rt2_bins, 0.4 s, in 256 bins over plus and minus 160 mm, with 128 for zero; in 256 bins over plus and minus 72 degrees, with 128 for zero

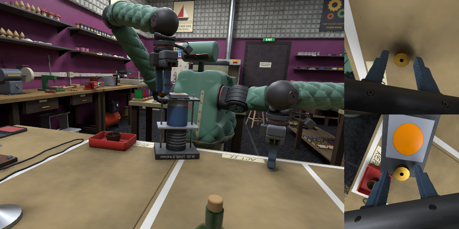R 682 101 229, 0 0 -100, 54 84 0, 42. L 588 454 24, 0 0 -100, 100 -1 0, 44. Base. Camera 1277 449 280, -87 -45 -19, -47 88 4

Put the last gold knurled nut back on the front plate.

0 128 128 128 128 128 128 157 128 128 127 128 128 128 206 128 128 128
